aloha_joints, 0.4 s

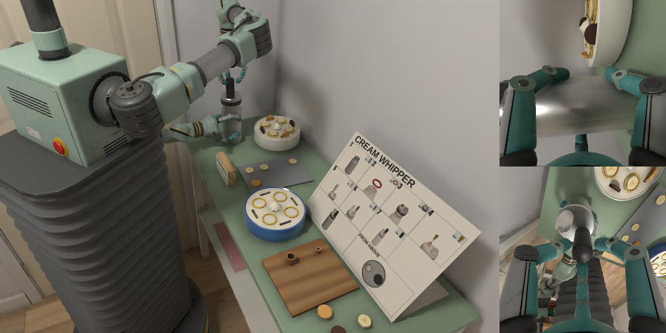R joints 102 16 -99 71 -112 108 -31, 585 -86 279, 0 0 -100, -64 -77 0, 39, tips 0 -27 146, 24 14 147, -24 13 146. L joints 22 4 -48 85 -31 -25 93, 598 -97 88, 86 -50 -10, -33 -40 -86, 77, tips 0 42 145, 30 -12 144, -55 -36 146. Torso joints 469. Base. Camera -393 -762 813, 67 40 -62, 52 -85 1
[0.379, 0.069, -0.840, 1.475, -0.548, -0.430, 1.621, 0.54, 0.000, 0.042, 0.145, 0.030, -0.012, 0.144, -0.055, -0.036, 0.146, 1.787, 0.287, -1.727, 1.244, -1.949, 1.881, -0.537, 0.27, 0.000, -0.027, 0.146, 0.024, 0.014, 0.147, -0.024, 0.013, 0.146, 0.469, 0.000, 0.000, 0.000]

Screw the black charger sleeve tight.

[0.376, 0.067, -0.837, 1.475, -0.555, -0.427, 1.622, 0.44, -0.001, 0.031, 0.143, 0.002, -0.015, 0.135, -0.008, -0.009, 0.137, 1.830, 0.277, -1.808, 1.244, -1.854, 1.810, -1.488, 0.27, 0.000, -0.027, 0.146, 0.023, 0.014, 0.147, -0.024, 0.013, 0.146, 0.469, 0.000, 0.000, 0.000]
